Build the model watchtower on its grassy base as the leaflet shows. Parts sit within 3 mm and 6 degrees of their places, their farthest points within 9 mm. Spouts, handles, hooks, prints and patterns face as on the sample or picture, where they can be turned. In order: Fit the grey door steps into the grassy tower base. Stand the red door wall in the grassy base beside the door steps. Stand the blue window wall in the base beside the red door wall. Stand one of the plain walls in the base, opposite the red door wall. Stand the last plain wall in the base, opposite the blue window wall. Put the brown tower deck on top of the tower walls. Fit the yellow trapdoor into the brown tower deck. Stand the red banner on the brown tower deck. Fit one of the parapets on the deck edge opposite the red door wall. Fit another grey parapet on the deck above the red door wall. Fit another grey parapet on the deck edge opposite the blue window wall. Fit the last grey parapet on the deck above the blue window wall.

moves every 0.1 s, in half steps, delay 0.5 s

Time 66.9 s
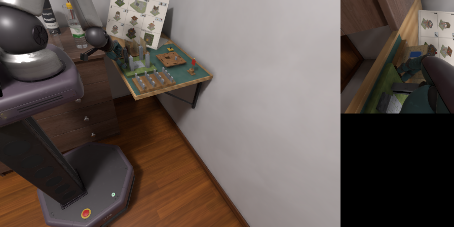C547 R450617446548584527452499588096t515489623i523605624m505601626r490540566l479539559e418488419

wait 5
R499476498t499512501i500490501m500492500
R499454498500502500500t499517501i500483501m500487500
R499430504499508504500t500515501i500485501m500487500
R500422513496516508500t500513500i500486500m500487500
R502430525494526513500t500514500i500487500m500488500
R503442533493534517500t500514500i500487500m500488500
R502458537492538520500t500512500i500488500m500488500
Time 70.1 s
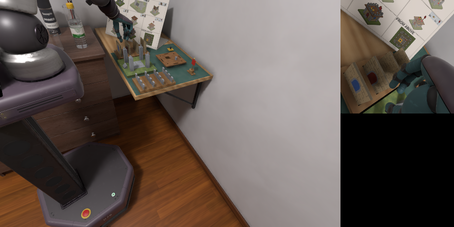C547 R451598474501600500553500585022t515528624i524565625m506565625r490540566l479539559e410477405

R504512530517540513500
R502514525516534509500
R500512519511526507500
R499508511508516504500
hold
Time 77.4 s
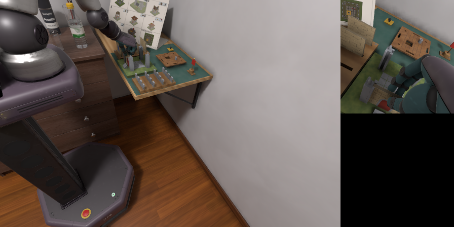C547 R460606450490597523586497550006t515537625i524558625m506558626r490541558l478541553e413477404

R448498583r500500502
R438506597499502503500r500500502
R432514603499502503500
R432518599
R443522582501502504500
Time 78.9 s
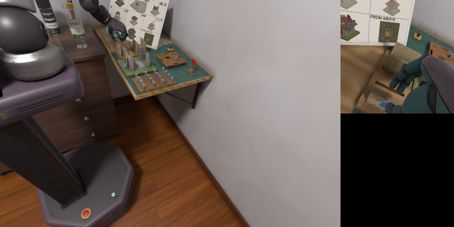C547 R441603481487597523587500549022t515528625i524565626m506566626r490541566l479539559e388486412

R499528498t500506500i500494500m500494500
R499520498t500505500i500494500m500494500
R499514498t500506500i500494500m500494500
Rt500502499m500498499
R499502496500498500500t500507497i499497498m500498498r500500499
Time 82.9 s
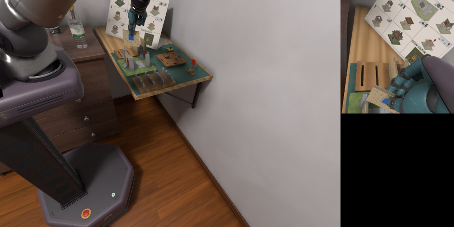C547 R467581455474597500490497599002t515538625i524555626m506555626r490541558l478541552e483503344

R513520483500480500500
R505512490500490500500
hold
R497500499500498500500
hold
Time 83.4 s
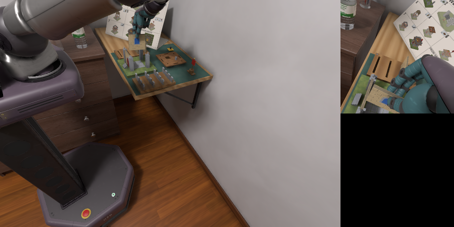C547 R474582448475596493458496591002t515538625i524555626m506555626r490541558l478541552e490517342

hold
hold
hold
R498498501
hold
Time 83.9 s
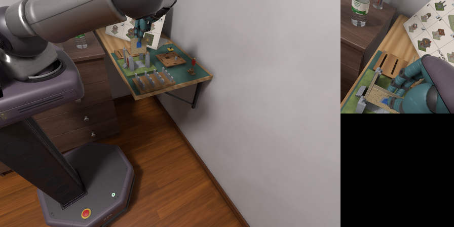C547 R475585446475596491452496588002t515538625i524555626m506555626r490541558l478541552e491519343

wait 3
R497502499499500496500
R496506499497502492500
R495510497497502491500
R496512499
R497512499
R497512499
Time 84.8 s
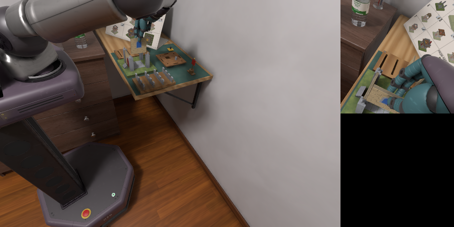C547 R475585446475596491452496588002t515538625i524555626m506555626r490541558l478541552e491519343

R499512498
R499512498
R499510498
hold
hold
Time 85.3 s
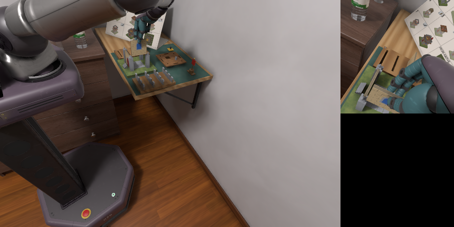C547 R475587446479597490453499588002t515538625i524555626m506555626r490541558l478541552e491517344

hold
R497520499
R497544499
R497564499e517540507
R498572501e518544511
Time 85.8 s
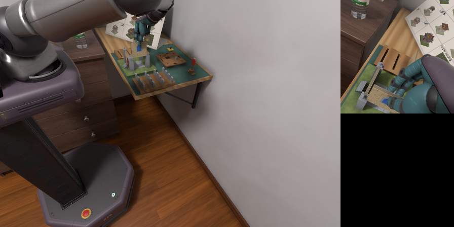C547 R475589446479597490453499588002t515538625i524555626m506555626r490541558l478541552e491518344

R497572499
R497564499
R499544498
hold
hold
hold
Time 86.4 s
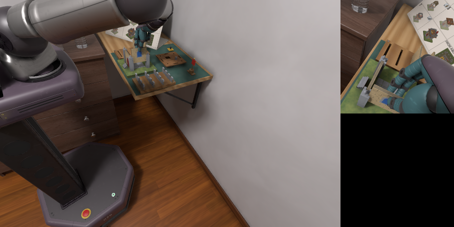C547 R475599446479597489453499588002t515538625i524555626m506555626r490541558l478541552e494525345

hold
hold
R497498499t501505498i499498499m500498499
Rt499500500i500499500m500499500
R497496499t500498500i500502500m500502500
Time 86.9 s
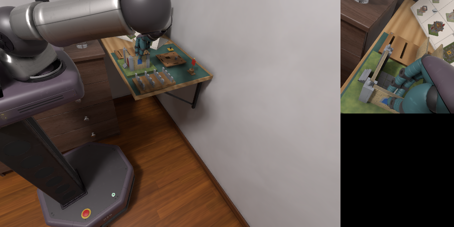C547 R475607446479597490453499588002t515538625i524555626m506555626r490541558l478541552e495527346

R499492498t500496500i500504500m500504500
R499474498t500490500i500511500m500511500r500500502l500500502
R498456501i500509500m500509500
R499450503t500494500r500499506l500498505
R498456507500504500500t500499499m500501499l500499503
R499468517500516500500r500499504l500500503
R498478530500528500500r500500502l501500502
R498486543500538500500r500500502
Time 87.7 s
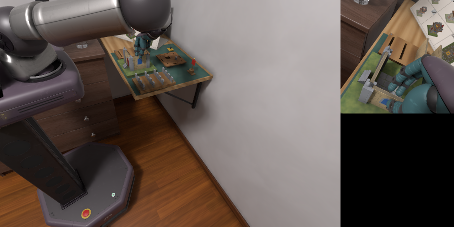C547 R475603446479597490453499588020t515529625i524564626m506564626r490541559l478541553e494525346

R498492549500544500500
R497494554500546500500l500500501
R497494554500548500500l500500501
R497496554500548500500
R497498554501548502500
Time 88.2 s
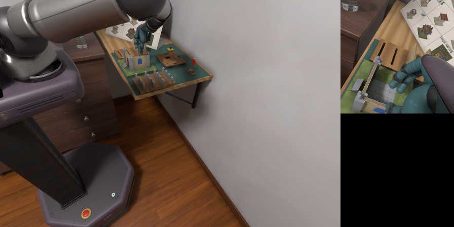C547 R475597451478597492464500593022t515528624i524566626m506565625r490540565l479539558e492519347

R497498554501548502500
R497498554500548500500
R496498552500548500500
R496500552500548500500
R496500552502548499500
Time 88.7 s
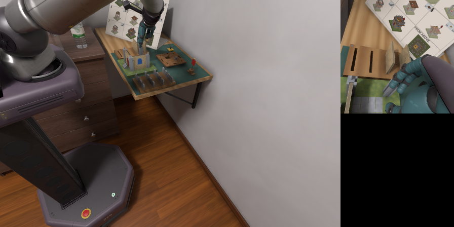C547 R475596461476597498494500600022t515528624i524566626m506565625r490540566l479539559e488510354

R497500554502548499500
R497500554502548499500
R499500553500548500500
R499502553500548500500
R499502553502548499500
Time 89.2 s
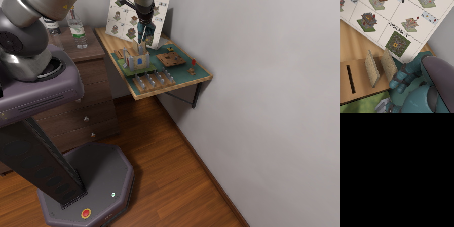C547 R474597474476597507531501595022t515528624i524566626m506565625r490540566l479539559e474492374

R499502553501548497500
R497506554501548497500
R497508554501548497500
R496514552501546497500
R498518543501538497500
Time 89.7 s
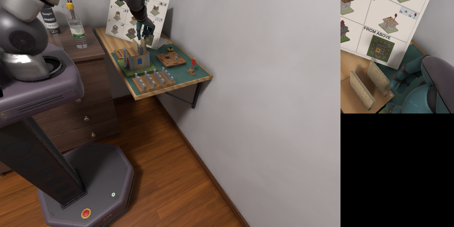C547 R474598486479597515561501579022t515528624i524566626m506565625r490540566l479539559e452484397

R498522530499528498500
R499518517500516500500
R500510506500508500500
hold
hold
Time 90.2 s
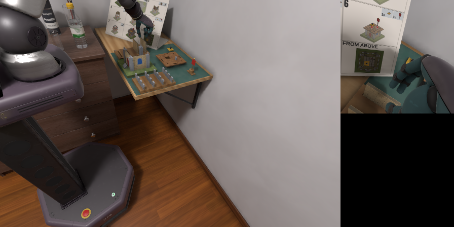C547 R474600497485597522583500555022t515528624i524566626m506565625r490540566l479539559e425487418

hold
hold
hold
hold
R501500496
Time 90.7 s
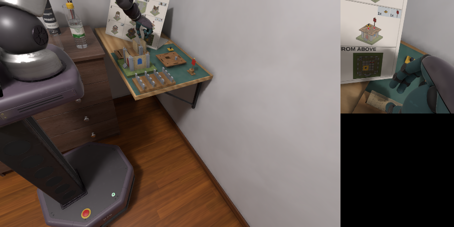C547 R474603500487597523587500549022t515528624i524566626m506565625r490540566l479539559e420491422

R503500495
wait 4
R499508496t500504500i500494500m500496500
R497518497501502497500
R497528497t500504500i500494500m500495500
R497528497t500504500i500494499m500495500
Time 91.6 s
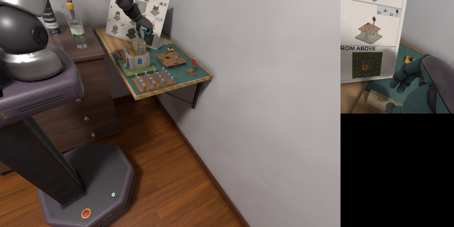C547 R474603499487597522587500549022t515528624i524566626m506565625r490540566l479539559e420491422

R499520496i500494500m500495500
R501512496t500504500i500494500m500495500
Rt500504500i499495500m500495500
Rt500504500i499495499m500495500
R499500498t500499500i499499499m500495500
Rt500504499i499497499m500499499
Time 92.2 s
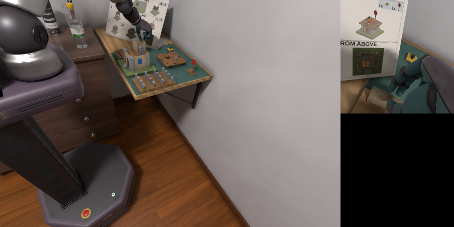C547 R474608499488597523588499548008t515534624i524556625m506558625r490540566l479539559e418494425

Rt501509497i499496499m500499498r500500497l500500497
hold
R499488498m500498499r500500497l501500497
R499472498i499495498m500497499r500500497l501501498
R502444489r500500497l501501498
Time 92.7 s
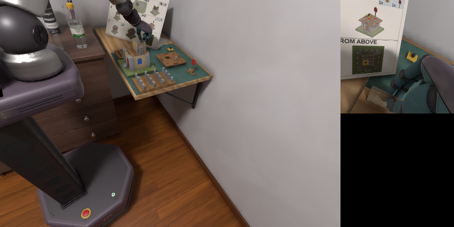C547 R474609499488597523588499548003t515534625i524553625m506553626r490540566l479539559e418495426

R505418471r500500497l500500498
R509402446r500501497l500500498
R513400420501498497500
R516412397
R520426384i499496499r499501499l500501499
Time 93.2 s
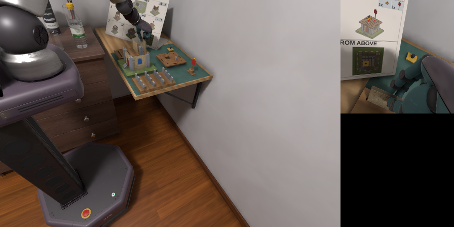C547 R474605499488597523588499548002t515536624i524553626m507554625r490540561l479540555e418492424

R521442375501500497500
R520460373
R518480386
R515504413502500499500
R509514444
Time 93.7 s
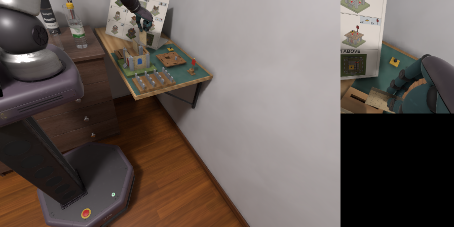C547 R477587483490597524587498549002t515536624i524553626m507554625r490541558l479540553e419478405

R503514472
hold
hold
hold
hold
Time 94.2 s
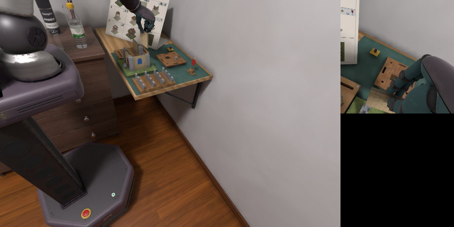C547 R480583463491596525587496549002t515536624i524553626m507554625r490542558l478541552e423471389

R499500496500504500500
R498506494503512501500
R496510493504518501500
R496512493504516501500
R498510494504510499500
R501512496
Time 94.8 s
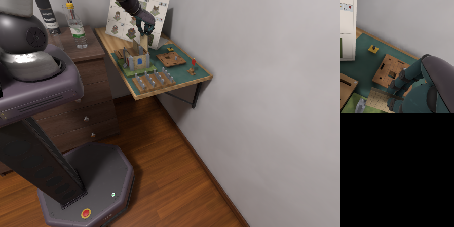C547 R480584461491596525587496549002t515536624i524553626m507554625r490542558l478541552e423471389

R501512496
R499510498
R499510498
hold
hold
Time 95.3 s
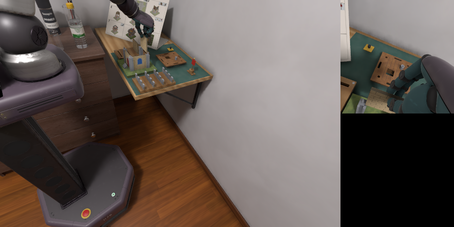C547 R480587461493596528591495540002t515536624i524553626m507554625r490542558l478541552e418472394

hold
hold
hold
R499520496
R499544496e510520541
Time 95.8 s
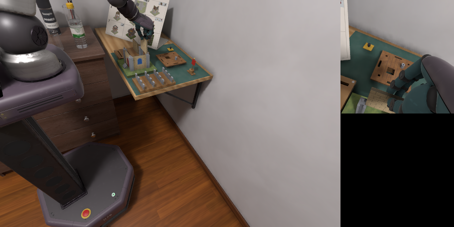C547 R480589461493596528591495540002t515536624i524553626m507554625r490542558l478541552e419473396

R499566496e516532560
R499572498e518538566
R499572498
R501564496
R501544496
